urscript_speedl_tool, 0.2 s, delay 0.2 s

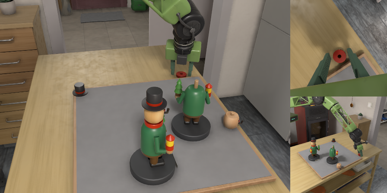R 133 490 868, 6 94 34, 98 0 -18, 49. Camera 1319, 0 56 83, 100 0 0

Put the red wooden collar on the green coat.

speedl(in_tool([-0.001, 0.000, 0.002, 0.00, 0.00, 0.00]), a=5)
rq_move(177)
